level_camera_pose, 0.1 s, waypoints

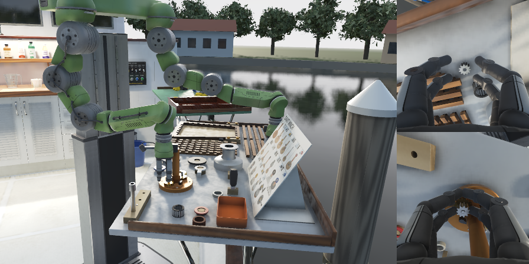R -121 503 1093, 0 100 0, -16 0 99, 0, tips 18 -6 144, 18 5 143, -18 17 145, -18 -17 145. L 365 505 1393, 0 100 0, -40 0 -92, 38, tips 18 27 147, 18 -27 147, -18 -27 146, -18 27 146. Base. Camera 549, 1 28 96, 100 -2 0
R470626523500600500484500599000t500500500i500500500m500500500r500500500 L591626598500600500460500408038t500500500i500500500m500500500r500500500 B500500500

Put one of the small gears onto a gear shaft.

R470627523500600500485500599000t500501499i500497499m500492497r500508497 Lt500500499i500499500
